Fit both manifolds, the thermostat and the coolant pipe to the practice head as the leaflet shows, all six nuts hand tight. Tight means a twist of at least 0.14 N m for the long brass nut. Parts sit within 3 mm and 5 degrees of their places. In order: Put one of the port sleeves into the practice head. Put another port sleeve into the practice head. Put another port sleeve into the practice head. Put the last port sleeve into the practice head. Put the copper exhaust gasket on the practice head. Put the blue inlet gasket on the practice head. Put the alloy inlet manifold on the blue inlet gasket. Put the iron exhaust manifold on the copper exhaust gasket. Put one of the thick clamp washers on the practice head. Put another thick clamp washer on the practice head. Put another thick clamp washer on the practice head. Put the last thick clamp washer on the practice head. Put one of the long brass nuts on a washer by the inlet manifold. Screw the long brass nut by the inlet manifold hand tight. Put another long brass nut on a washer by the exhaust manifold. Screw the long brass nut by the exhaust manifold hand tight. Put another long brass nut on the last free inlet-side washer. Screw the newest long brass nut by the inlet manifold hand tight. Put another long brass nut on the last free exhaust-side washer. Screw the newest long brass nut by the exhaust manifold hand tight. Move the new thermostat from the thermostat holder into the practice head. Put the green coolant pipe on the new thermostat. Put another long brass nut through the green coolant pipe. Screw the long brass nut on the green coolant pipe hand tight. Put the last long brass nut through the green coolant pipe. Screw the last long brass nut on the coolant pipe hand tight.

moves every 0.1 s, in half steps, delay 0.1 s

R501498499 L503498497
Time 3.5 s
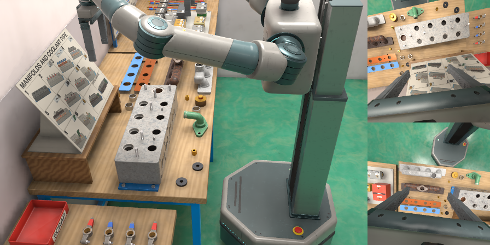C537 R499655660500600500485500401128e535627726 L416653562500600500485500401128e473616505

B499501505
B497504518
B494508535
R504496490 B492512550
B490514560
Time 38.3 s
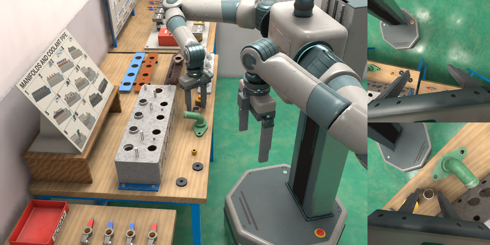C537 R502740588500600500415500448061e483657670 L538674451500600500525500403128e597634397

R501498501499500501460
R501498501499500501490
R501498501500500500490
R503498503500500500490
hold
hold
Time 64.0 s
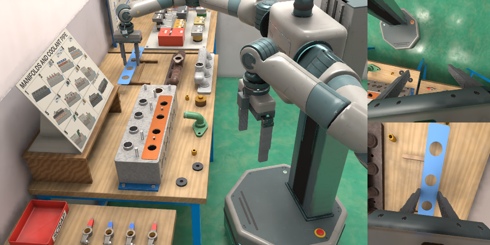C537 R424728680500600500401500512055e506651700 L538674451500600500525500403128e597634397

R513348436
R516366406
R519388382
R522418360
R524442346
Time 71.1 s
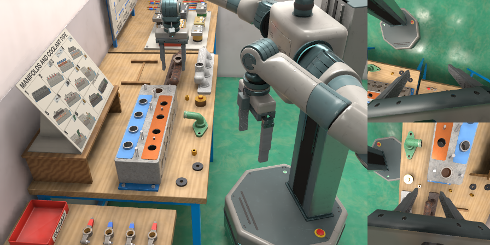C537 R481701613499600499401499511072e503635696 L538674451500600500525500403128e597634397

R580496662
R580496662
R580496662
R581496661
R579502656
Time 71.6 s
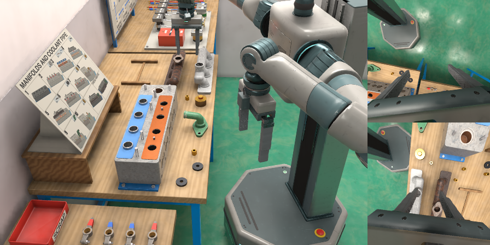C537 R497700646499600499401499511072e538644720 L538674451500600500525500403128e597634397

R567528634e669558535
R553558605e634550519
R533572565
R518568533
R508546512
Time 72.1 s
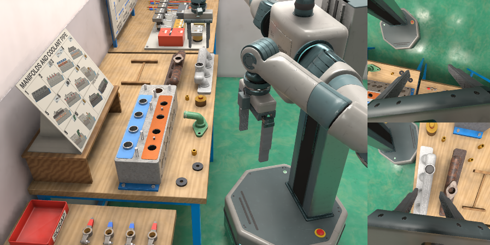C537 R509707671499600499401500511072e571655728 L538674451500600500525500403128e597634397

hold
R504506501500500500500
R501500501
hold
hold
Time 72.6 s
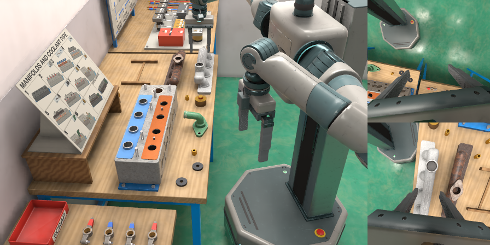C537 R510713673500600500401500511072e574655728 L538674451500600500525500403128e597634397

hold
hold
R503498500
hold
R503498497
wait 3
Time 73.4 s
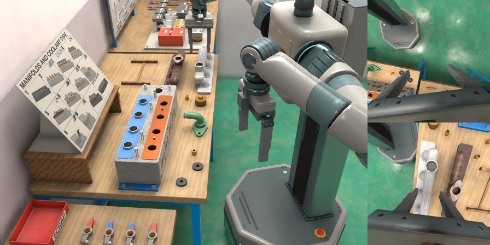C537 R510713673500600500401500511072e573655728 L538674451500600500525500403128e597634397

hold
R506534500
R508566500
R510592501
R507594501e504504498
R504580501e499506499
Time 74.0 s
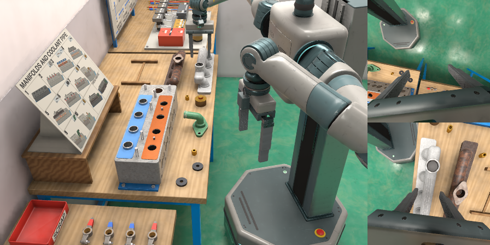C537 R510721673500600500401500511072e574655728 L538674451500600500525500403128e597634397

R501558501
R500532500
hold
hold
R503500500
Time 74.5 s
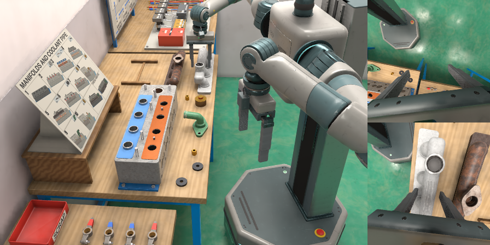C537 R510733673500600500401500511072e574656728 L538674451500600500525500403128e597634397

R503500500500500500460
R503500500500500500460
R503498500500500500460
R503498500500500500490
R503496500500500500490
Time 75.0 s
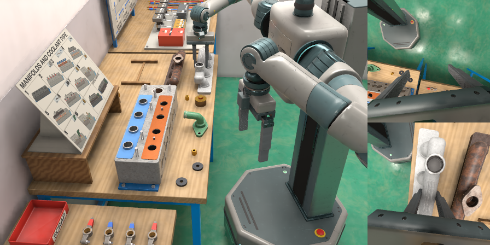C537 R511733673500600500401500511044e574656728 L538674451500600500525500403128e597634397

R503488500500500500490
R503476500
R503466500
R501456499
R500456497
R500452497
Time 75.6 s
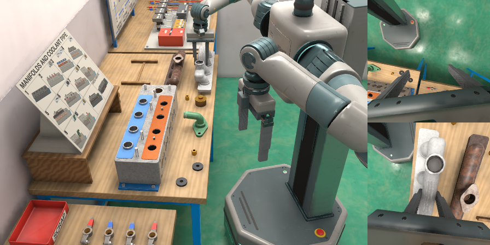C537 R511730673500600500401500511044e575656728 L538673451500600500525500403128e597634397

R500462497
hold
hold
hold
R501462499
R501430496
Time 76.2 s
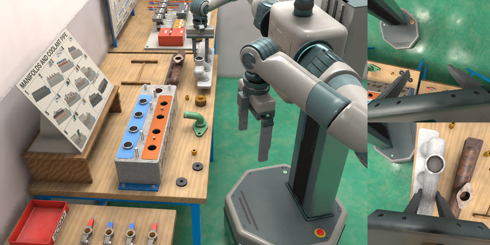C537 R510725673500600500401500511044e575655728 L538674451500600500525500403128e597634397

R495396485
R487378469
R472378445
R461392421
R449416399
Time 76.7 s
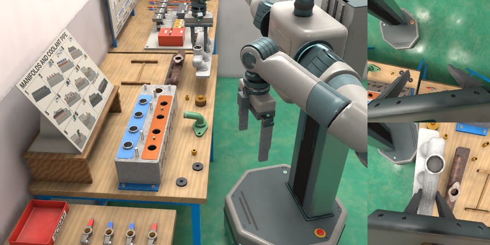C537 R509708669500600500401500511044e568653728 L538674451500600500525499403128e597634397

R442438385
R439456377e340440446
R438468373
R436474371
R436476371
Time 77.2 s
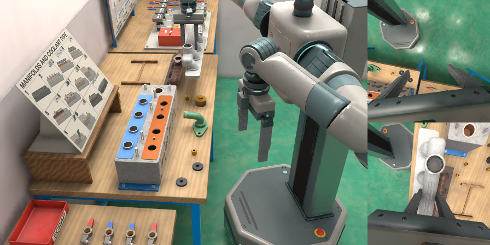C537 R497697646500600500401500511044e537643720 L538674451500600499525499403128e597634397

R436476371
R436476371
R435476370
R435478370e387462386
R435478370e397468384
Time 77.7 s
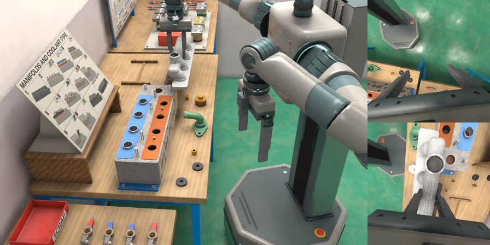C537 R483694621500600500401500511044e509633701 L538674451500600500525499403128e597634397

R435478373e407472382
R435476373e415476379
R435476373e424476376
R436476371e432476373
R435478373e439482371
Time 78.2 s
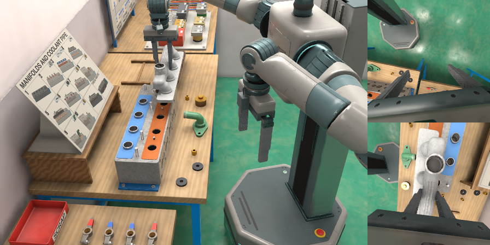C537 R469691594501600500401501511044e490628676 L538674451500600500525500403128e597634397

R435478373e446486369
R435476373e453490368
R435476373499502501500e460490363
R433476374e467492361
R433476374e474496360
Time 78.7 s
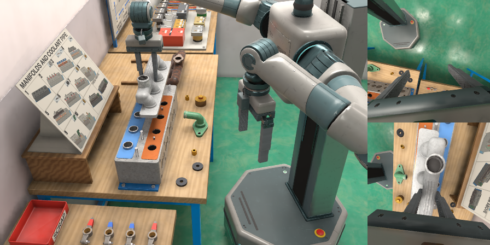C537 R456689568501600501401501511044e479625649 L538674451500600500525500403128e597634397

R433476374e482496356
R435480376e489502355
R438490384e496506359
R455518416e497522394
R474544452e494534435
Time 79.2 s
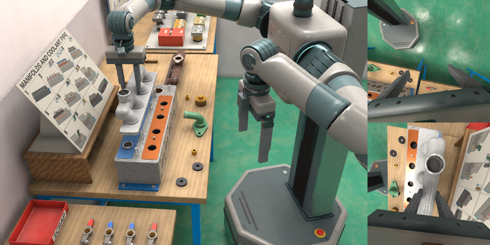C537 R442687542501600501401501511044e475625620 L538674451500600500525500403128e597634397

R488552484e495536476
R496544499e495528490
R499530504e495524493
R501520501e498518496
R504510501e498512493
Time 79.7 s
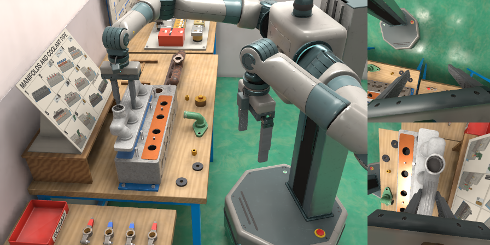C537 R438697535500600500401500512044e474631613 L538674451500600500525500403128e597634397

R503500503e500504494
Re500502494
R502490504
hold
hold
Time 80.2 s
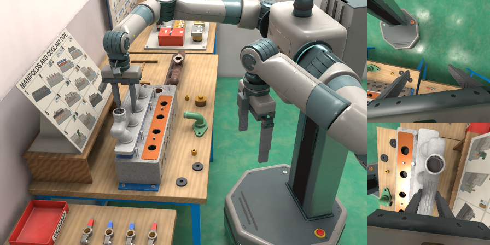C537 R438700535500600500401500512044e473632613 L538674451500600500525500403128e597634397

hold
hold
hold
R504488504
R503488506
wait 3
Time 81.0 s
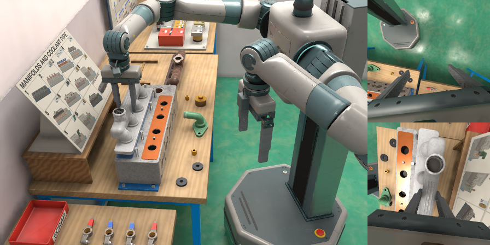C537 R438700535500600500401500512044e473632614 L538674451500600500525500403128e597634397

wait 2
R506492503
R506496503
R503500503
R503500503
R503502503
R503502503
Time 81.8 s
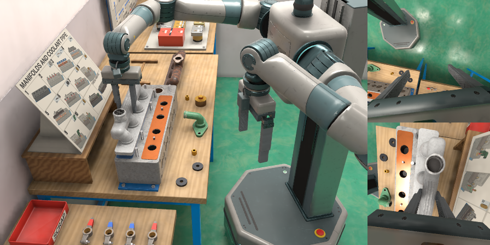C537 R438701536500600500401500512044e473633614 L538674451500600500525500403128e597634397

R503502503
R503502503
R504502501
R504502501
R503502503
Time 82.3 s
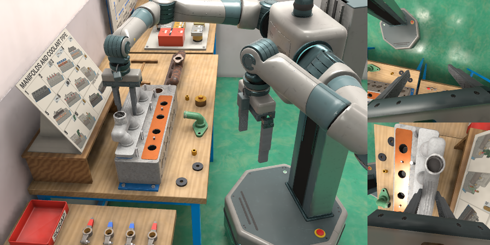C537 R438704536500600500401500512044e473635614 L538674451500600500525500403128e597634397

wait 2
R503498503
hold
R503500503
R503508503500500500518
hold
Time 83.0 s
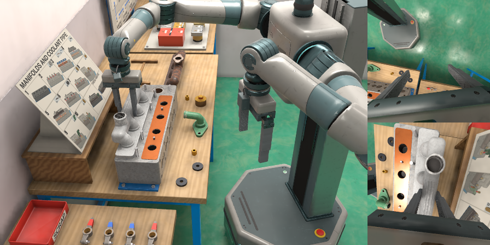C537 R438705535500600500401500512044e473635614 L538674451500600500525500403128e597634397

hold
hold
R502494504
R503470503
R503442503
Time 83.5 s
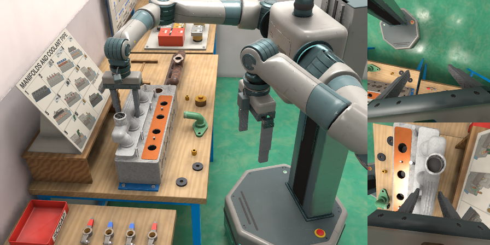C537 R438706536500600500401500512062e473636614 L538674451500600500525500403128e597634397

R501416501
R501404501
R503416503
R503438503
hold
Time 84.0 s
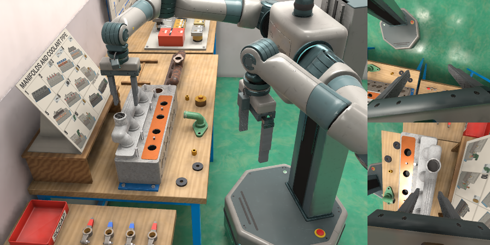C537 R439691535500600500401500512062e474628613 L538674451500600500525500403128e597634397

R500484503
hold
hold
hold
B500500499
R503498503 B500500490
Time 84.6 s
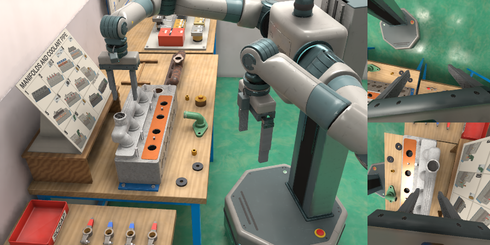C537 R438687536500600500401500512062e475626613 L538674451500600500525500403128e597634397

B500499474
B501499457
B501498446
B501498440
B501498441
